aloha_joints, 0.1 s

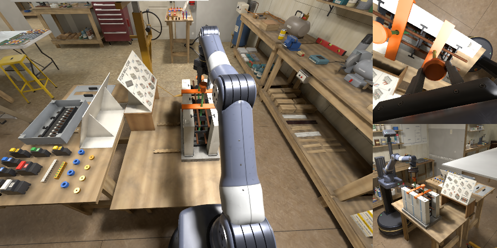R joints -4 55 24 0 101 48, 676 48 495, 0 0 -100, -70 -72 0, 48. Torso joints 574. Base. Head -1 48. Camera 21 152 919, 67 -2 -74, -2 -100 0
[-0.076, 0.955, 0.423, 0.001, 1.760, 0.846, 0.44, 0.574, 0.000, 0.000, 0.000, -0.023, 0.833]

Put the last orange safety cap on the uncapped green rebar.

[-0.079, 0.946, 0.466, 0.000, 1.719, 0.849, 0.35, 0.574, 0.000, 0.000, 0.000, -0.022, 0.833]
